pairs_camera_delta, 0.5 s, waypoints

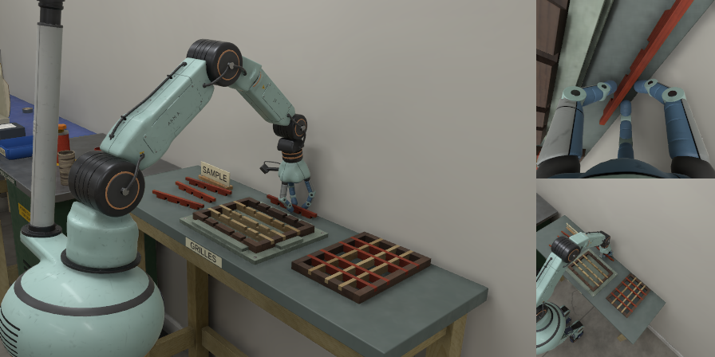R 85 79 1676, 9 91 41, 74 -34 58, 30, tips 0 -23 146, 20 12 147, -20 12 147. Base. Camera 633, 3 -95 -32

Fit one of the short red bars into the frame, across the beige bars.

position x=+0 y=+0 z=+0 grip=-18 thumb thumb_x=+0 thumb_y=+9 thumb_z=+1 index index_x=-9 index_y=-5 index_z=+0 middle middle_x=+8 middle_y=-5 middle_z=+0 | base forward=+0 left=+0 turn_left=+0.0
